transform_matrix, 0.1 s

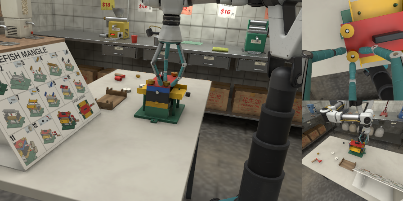R 447 -108 152, 0 -1 -100, -97 -24 1, 33, tips 0 -23 199, 20 11 199, -20 11 199. Base. Camera 823 756 413, -33 -88 -34, -94 33 6
matrix: 0.242 -0.970 -0.004 0.447 -0.970 -0.242 -0.005 -0.108 0.004 0.005 -1.000 0.152; gripper: 0.033; thumb: 0.000 -0.023 0.199; index: 0.020 0.011 0.199; middle: -0.020 0.011 0.199
base: 0.000 0.000 0.000

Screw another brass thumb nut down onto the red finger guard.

matrix: 0.750 -0.662 -0.004 0.446 -0.662 -0.750 -0.002 -0.108 -0.001 0.004 -1.000 0.152; thumb: 0.000 -0.022 0.199
